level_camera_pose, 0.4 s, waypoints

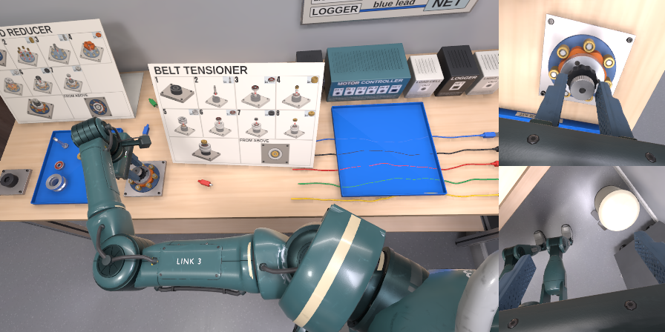R 730 533 21, 0 100 0, 85 0 -53, 110. L -390 719 303, 0 100 0, -2 0 -100, 32. Base. Camera 790, -9 92 39, 100 10 0
R682633255500600500585500447110 L403680326500600500498500400032 B500500500

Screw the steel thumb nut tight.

L403680326500600500555500416032
